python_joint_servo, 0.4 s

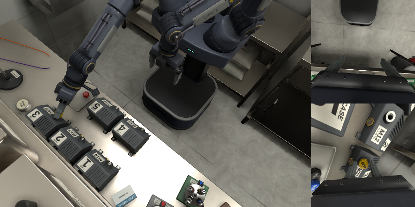R joints -18 76 -32 50 10 15 62, 802 -124 73, 70 1 -71, 60 54 59, 38. L joints -23 33 -3 102 -21 54 35, 437 86 164, 0 0 -100, 0 100 0, 110. Torso joints 467. Camera 893 351 840, -42 -26 -87, -64 77 8
right.servo_j([-0.316, 1.328, -0.561, 0.875, 0.166, 0.268, 1.080])
right.gripper.move(0.038)
left.servo_j([-0.409, 0.568, -0.047, 1.788, -0.373, 0.950, 0.611])
left.gripper.move(0.110)
torso.move(0.467)

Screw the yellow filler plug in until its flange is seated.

right.servo_j([-0.255, 1.297, -0.398, 0.875, -0.226, 0.270, 0.364])
